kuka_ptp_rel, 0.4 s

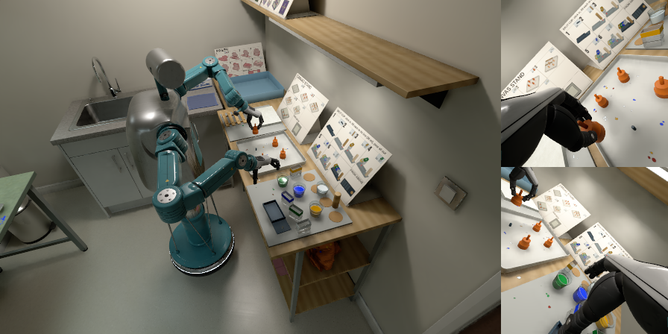R joints 114 101 -109 135 71 -45 22, 403 -344 1072, 19 7 -98, 92 33 20, 96, tips 15 -12 123, 21 106 124, 4 106 125. L joints 109 33 -112 118 55 -67 88, 484 98 1027, 0 0 -100, -99 13 0, 20, tips 15 -29 124, 22 -63 125, 4 -64 125. Torso joints 352. Base. Camera 169 -1118 1832, 16 73 -66, 96 -27 -6

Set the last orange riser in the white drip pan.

R: PTP_REL {A1 -0.09, A2 -0.03, A3 -0.16, A4 0.03, A5 -0.25, A6 0.14, A7 0.14}
L: PTP_REL {A1 -3.11, A2 -8.81, A3 0.48, A4 -2.00, A5 -2.33, A6 -3.39, A7 6.91}
L: GRIP(4.7)
SET_torso({t1 1.0})
